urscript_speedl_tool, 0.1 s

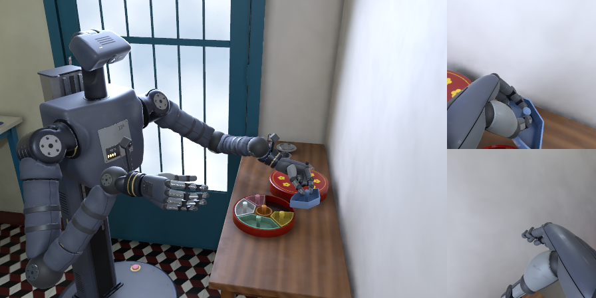R -58 485 821, 96 12 26, 28 -25 -93, 96, tips 15 -12 123, 21 106 124, 4 106 125, -13 107 122, -28 104 102. L 284 669 1097, 29 58 -77, -94 0 -35, 4, tips 15 -33 124, 17 -58 125, 6 -45 63, -10 -43 56, -22 -42 51. Camera 786, 1 43 90, 100 -1 0

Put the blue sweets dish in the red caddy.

speedl(in_tool([0.000, 0.000, 0.000, 0.00, 0.00, 0.00]), a=5) # right
rq_move(0) # right
set_thumb([0.000, 0.000, 0.000]) # right
set_index([0.000, 0.000, 0.000]) # right
set_middle([0.000, 0.000, 0.000]) # right
set_ring([0.000, 0.000, 0.000]) # right
set_little([0.000, 0.000, 0.000]) # right
speedl(in_tool([-0.019, 0.029, -0.024, -0.58, 0.01, 0.42]), a=5) # left
rq_move(255) # left
set_thumb([0.000, 0.000, 0.000]) # left
set_index([0.000, 0.000, 0.000]) # left
set_middle([0.000, 0.000, 0.000]) # left
set_ring([0.000, 0.000, 0.000]) # left
set_little([0.000, 0.000, 0.000]) # left
